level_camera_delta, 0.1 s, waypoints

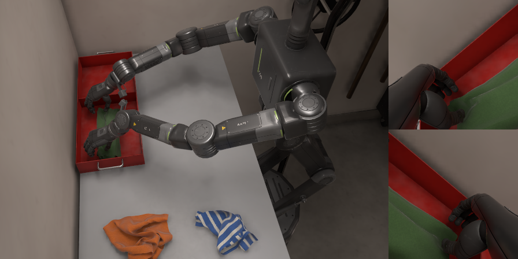R -397 1186 1037, -14 99 -4, -96 -15 -25, 34, tips 15 22 124, 21 71 125, 4 71 125, -13 71 122, -27 73 110. L -364 1185 838, -16 99 -2, 98 16 10, 34, tips 15 -22 124, 21 -71 126, 4 -72 125, -13 -72 122, -28 -73 109. Base. Camera 1234, 0 79 62, 100 0 0

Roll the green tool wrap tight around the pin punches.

R523481504500500501499t500500500i500500500m500500500r500500500l500500500 L520480501501500492501t500500500i500500500r500501500l499501500 B500500500
